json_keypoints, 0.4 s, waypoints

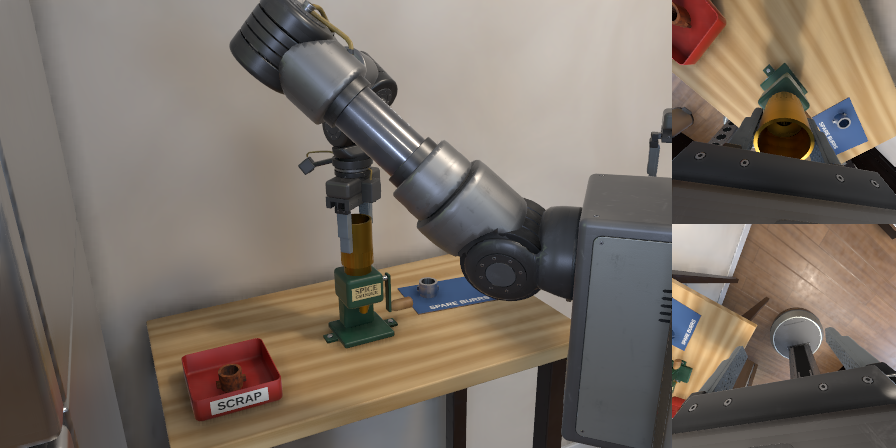R 455 29 1114, 0 0 -100, 0 -100 0, 110. L 278 555 1029, 0 0 -100, 99 -14 0, 58. Camera -648 154 1436, 85 40 -35, 41 -91 -6
{"right": {"points": [455.3, 29.3, 1233.6, 455.2, 94.3, 1113.6, 455.4, -35.7, 1113.6]}, "left": {"points": [277.9, 555.1, 1149.2, 316.2, 549.6, 1029.1, 239.3, 560.5, 1029.2]}}

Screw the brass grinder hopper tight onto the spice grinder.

{"right": {"points": [455.6, 29.5, 1233.4, 455.5, 94.5, 1113.4, 455.6, -35.5, 1113.5]}, "left": {"points": [278.0, 555.6, 1149.7, 322.1, 541.5, 1029.7, 233.7, 569.7, 1029.8]}}
